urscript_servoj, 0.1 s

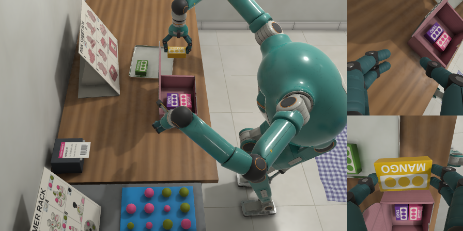R joints 152 78 -107 101 -64 87 48, 516 -243 936, 1 -1 -100, -100 0 -1, 83, tips 0 -52 145, 12 47 146, -12 47 146. L joints 91 78 -27 88 -67 86 -102, 587 239 976, 20 -62 -76, -77 -57 27, 48, tips 0 33 145, 12 -32 146, -12 -32 147. Torso joints 317. Base. Camera 631 1228 2094, -5 -67 -74, -100 4 3
servoj([2.6499, 1.3691, -1.8682, 1.7610, -1.1246, 1.5194, 0.8382]) # right
rq_move(88) # right
set_thumb([0.000, -0.052, 0.145]) # right
set_index([0.012, 0.047, 0.146]) # right
set_middle([-0.012, 0.047, 0.146]) # right
servoj([1.5906, 1.3593, -0.4692, 1.5284, -1.1745, 1.5068, -1.7791]) # left
rq_move(158) # left
set_thumb([0.000, 0.033, 0.145]) # left
set_index([0.012, -0.032, 0.146]) # left
set_middle([-0.012, -0.032, 0.147]) # left
set_torso([0.317])
set_base([0.000, 0.000, 0.0000])

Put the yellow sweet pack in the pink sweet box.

servoj([2.6322, 1.2964, -1.8060, 1.8265, -1.1093, 1.5024, 0.9838]) # right
rq_move(117) # right
set_thumb([0.000, -0.042, 0.145]) # right
set_index([0.012, 0.038, 0.146]) # right
set_middle([-0.012, 0.039, 0.146]) # right
servoj([1.5863, 1.3587, -0.4698, 1.5284, -1.1753, 1.5046, -1.7812]) # left
set_middle([-0.012, -0.032, 0.146]) # left
set_torso([0.319])
set_base([0.000, 0.000, -0.0001])
